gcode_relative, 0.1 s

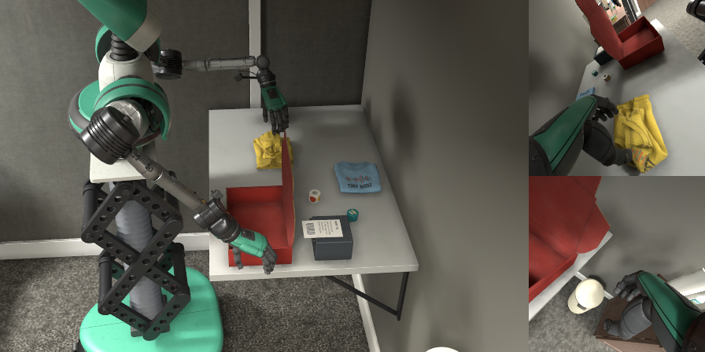R 286 -458 159, 0 0 -100, 100 -10 0, 50, tips 15 14 125, 21 79 125, 4 79 125, -13 80 121, -28 82 109. L 477 263 107, 0 0 -100, -22 98 0, 70, tips 15 -4 124, 21 -89 125, 4 -89 125, -13 -89 122, -28 -92 108. Base. Camera 87 -1654 1381, 15 78 -61, 98 -19 0

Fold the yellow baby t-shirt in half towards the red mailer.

T1 G91 G1 X0.0 Y0.0 Z0.0 A0.0 B0.0 C0.0 S50.3
T2 G91 G1 X-1.2 Y-0.3 Z-0.8 A-0.1 B-0.1 C-2.3 S69.8
